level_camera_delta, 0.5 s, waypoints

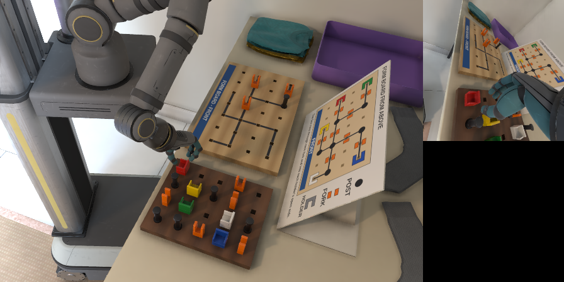R -30 714 558, 0 100 0, 87 -1 49, 27, tips 13 20 105, 18 59 105, 4 59 105. Base. Camera 1573, 4 76 65, 100 -6 0

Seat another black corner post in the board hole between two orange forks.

R483511471500508501501t499500500i500500500m500501500 B501500500
